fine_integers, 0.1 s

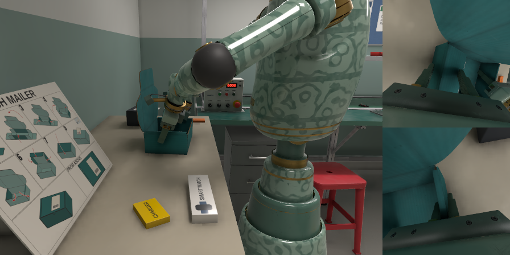R 457 -193 19, 45 -3 -89, -5 -100 1, 9. L 458 20 72, 35 -38 -86, -3 -92 39, 57. Base. Camera 334 938 361, 2 -96 -28, -100 -3 1
45661,-19342,1886,30367,-807,7190,905,45770,2005,7221,26965,536,4921,5717,0,0,0

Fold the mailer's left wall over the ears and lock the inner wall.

45915,-19491,623,30196,-602,7898,0,46346,1770,5708,28020,344,5832,4627,0,1,1
